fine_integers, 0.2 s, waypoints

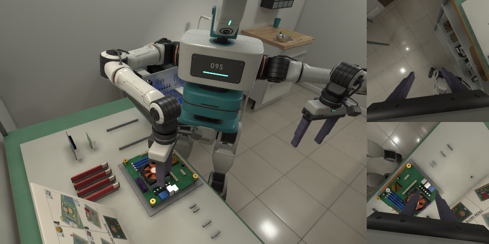R 536 -89 134, 1 1 -100, 100 -5 1, 51. L 299 368 199, 0 0 -100, 45 -89 0, 90. Base. Camera 950 29 703, -77 -13 -63, -23 97 7
53598,-8942,13374,22808,21590,134,5077,29933,36802,19861,-30567,-7211,-47,8953,0,0,0

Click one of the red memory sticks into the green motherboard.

55033,-14024,13157,20127,24139,130,1911,29900,36821,19874,-30558,-7210,-51,8953,0,-3,1
